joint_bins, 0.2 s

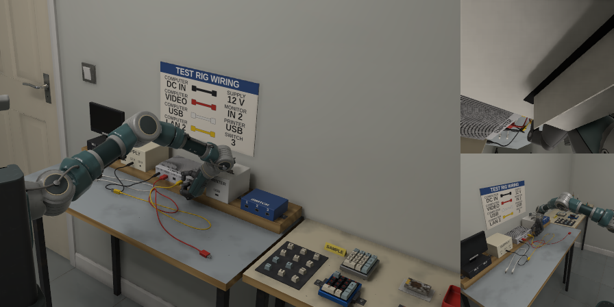R joints 130 62 108 56 -114 -94 57, 279 -687 72, 89 39 -22, -29 14 -95, 12, tips 18 28 106, 17 66 108, 6 43 74, -10 40 66, -22 39 60. Torso joints 593. Base. Camera -1132 156 903, 73 -55 -39, -58 -81 5

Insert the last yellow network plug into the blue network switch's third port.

144 117 105 150 127 123 115 32 128 128 128 128 128 128 128 128 128 128 128 128 128 128 128 128 128 128 128
